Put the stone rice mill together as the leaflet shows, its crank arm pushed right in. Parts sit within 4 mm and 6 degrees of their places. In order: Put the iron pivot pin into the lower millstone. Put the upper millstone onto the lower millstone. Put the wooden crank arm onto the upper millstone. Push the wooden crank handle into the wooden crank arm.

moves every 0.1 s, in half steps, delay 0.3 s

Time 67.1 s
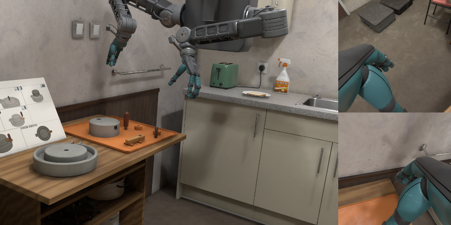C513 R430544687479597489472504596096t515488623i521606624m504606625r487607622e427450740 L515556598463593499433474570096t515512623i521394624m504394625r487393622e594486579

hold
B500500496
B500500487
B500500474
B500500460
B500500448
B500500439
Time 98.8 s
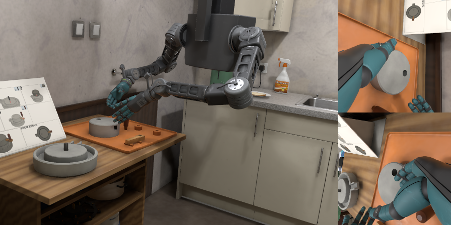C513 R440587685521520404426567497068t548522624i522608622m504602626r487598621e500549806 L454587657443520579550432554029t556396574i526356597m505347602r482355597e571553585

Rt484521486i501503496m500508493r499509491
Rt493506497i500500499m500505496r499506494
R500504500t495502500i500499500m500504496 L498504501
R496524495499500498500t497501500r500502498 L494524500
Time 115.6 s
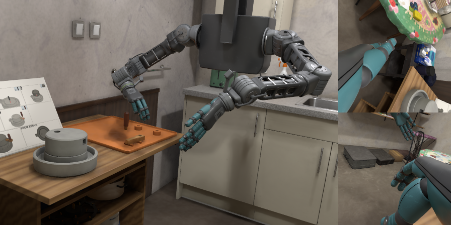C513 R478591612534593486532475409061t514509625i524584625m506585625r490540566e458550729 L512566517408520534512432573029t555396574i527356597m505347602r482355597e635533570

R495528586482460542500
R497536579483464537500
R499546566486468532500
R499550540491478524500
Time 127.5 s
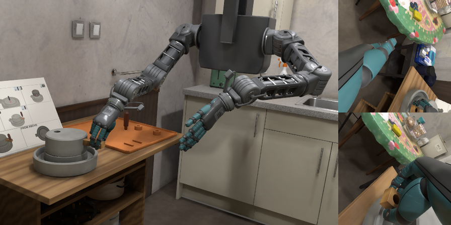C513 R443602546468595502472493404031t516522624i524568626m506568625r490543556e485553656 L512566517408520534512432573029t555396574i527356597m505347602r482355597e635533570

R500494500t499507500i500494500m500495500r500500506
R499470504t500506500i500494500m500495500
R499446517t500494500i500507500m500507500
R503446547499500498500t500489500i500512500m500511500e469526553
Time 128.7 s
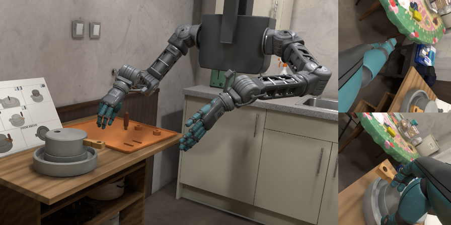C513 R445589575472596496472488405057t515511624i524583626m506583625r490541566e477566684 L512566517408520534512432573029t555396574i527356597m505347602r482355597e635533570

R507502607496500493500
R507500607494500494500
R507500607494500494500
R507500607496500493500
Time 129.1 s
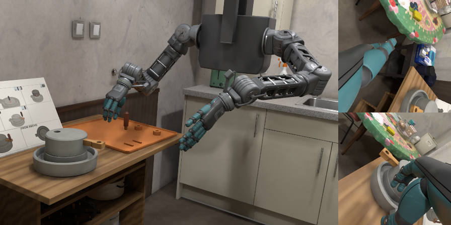C513 R447589595476597492472486405057t515511624i524583626m506583625r490541566e475570708 L512566517408520534512432573029t555396574i527356597m505347602r482355597e635533570

R506500606496500493500
R506498606494500496500
R508498605494500496500e550462610
R508500605494502494500e562462602
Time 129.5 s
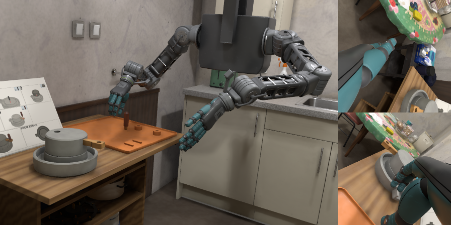C513 R448589618480597488472482406057t515511624i524583626m506583625r490541566e477566734 L512566517408520534512432573029t555396574i527356597m505347602r482355597e635533570

R506500606496502493500e569454597
R507500607496500493500e575446591
R507500607494500494500e583442584
R506500606494500496500e602460565
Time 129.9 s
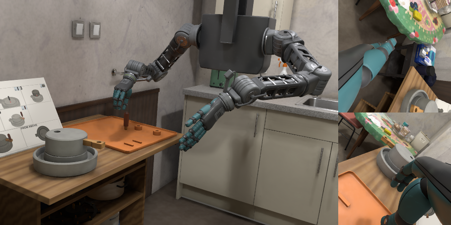C513 R450588643484597483470478407057t515511624i524583626m506583625r490541566e486558758 L513566517408520534512432573029t555396574i527356597m505347602r482355597e635533570

R506498606494500496500e621482540
R508500605494500494500e628496518
R507504601494500494500e624508498
R505520585e604524478
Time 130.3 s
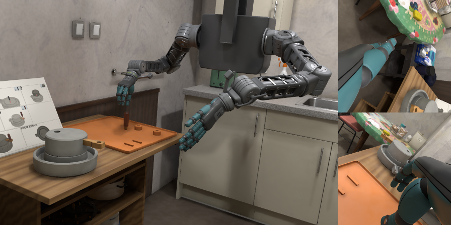C513 R452587666487597478470476408057t515511624i524583626m506583625r490541566e505547776 L512566517408520534512432573029t555396574i527356597m505347602r482355597e635533570

R504538562497500497500e578534468
R502546531e541530471
R500546506499498498500
R499528498
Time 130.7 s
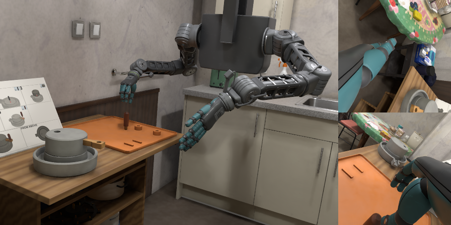C513 R453589685490596475469473409057t515511624i524583626m506583625r490541566e531548776 L512566517408520534512432573029t555396574i527356597m505347602r482355597e635532570

R499510498
hold
hold
hold
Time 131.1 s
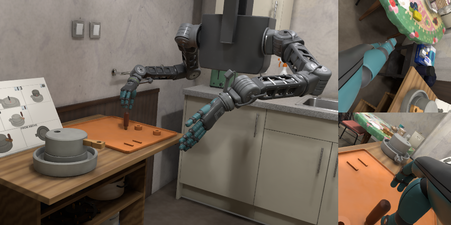C513 R453597689492596474469473409057t515511624i524583626m506583625r490541566e536553772 L512566517408520534512432573029t555396574i527356597m505347602r482355597e635533570

hold
hold
R500498500
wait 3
R499518496501500502500
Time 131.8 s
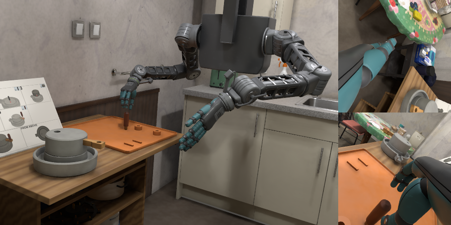C513 R453598689492596474469473409057t515511624i524583626m506583625r490541566e536553772 L512566517408520534512432573029t555396574i527356597m505347602r482355597e635533570

R499538492501500504500
R501546491
R499542492501500502500t500505500i500495500m500496500
R498534494t500507500i499497500m500497500
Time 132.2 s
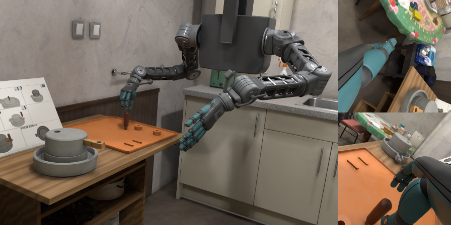C513 R453600688491596474470473409057t515511624i524583626m506583625r490541566e536553772 L512566517408520534512432573029t555396574i527356597m505347602r482355597e635533570

R498526494501500502500t500504500i500497500m500497500
R501522496t500507499i500496499m500496499
R499520498t500499500i500499500m500499500
R500512500t500498500
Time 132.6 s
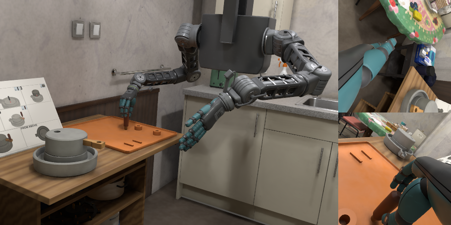C513 R453608687490596475470473409049t515516624i524580626m506580625r490541566e536556769 L512566517408520534512432573029t555396574i527356597m505347602r482355597e635533570

hold
hold
R500500500t500505500i500495500m500495500
Rt500505500
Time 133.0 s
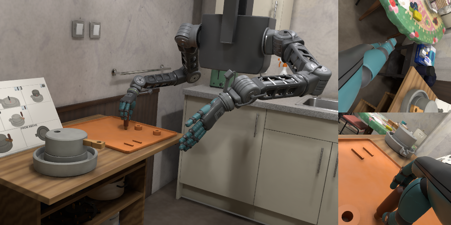C513 R452612686489596475470473409048t515516624i524578626m506578625r490541566e536558768 L512566517408520534512432573029t555396574i527356597m505347602r482355597e635533570

Ri500495500m500495500
Rt500504500i500494500m500495500
Ri500494500m500495500
Rt500504500i500494500m500495500
Rt500504500i500494500m500495500
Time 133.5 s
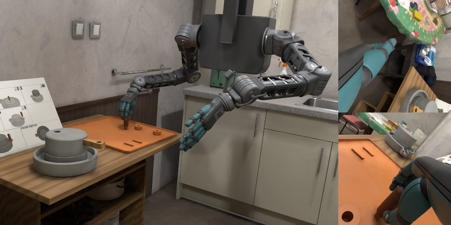C513 R453612686489596475470473409040t515520624i524574626m506574625r490541566e536558768 L512566517408520534512432573029t555396574i527356597m505347602r482355597e635533570

Rt500504500i500494500m500495500
Rt500504500i500494500m500495500
Rt500499500i500494500m500495500
Rt500505499i500497499m500498499
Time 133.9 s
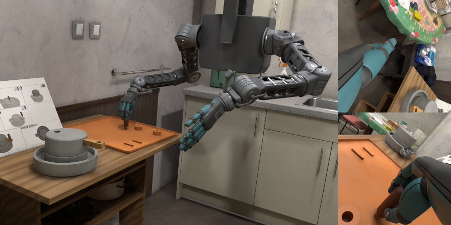C513 R452612686489596475470473409027t515524624i524566626m506567625r490541566e536558768 L512566517408520534512432573029t555396574i527356597m505347602r482355597e635533570

Rt501515496i499495497m500495497r500500498
Rt502524493i498492496m499493496r500500497
Rt502523493i498490497m499491496
Ri498489497m499490496r500500497
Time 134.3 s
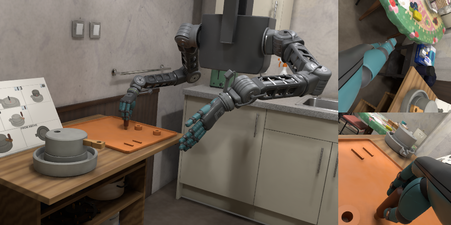C513 R452612686489596475470473409023t515524625i524560626m506563626r490541566e536558768 L512566517408520534512432573029t555396574i527356597m505347602r482355597e635533570

Rr500500497
Rm500490496
Rr500501497
hold
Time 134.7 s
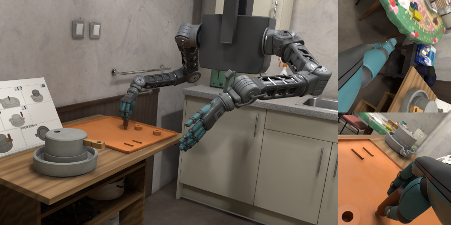C513 R453612686489596475470473409019t515528624i524561625m506563625r490541563e536558768 L512566517408520534512432573029t555396574i527356597m505347602r482355597e635533570

R500496500
R500472500r500501498
R500446500
R499442503
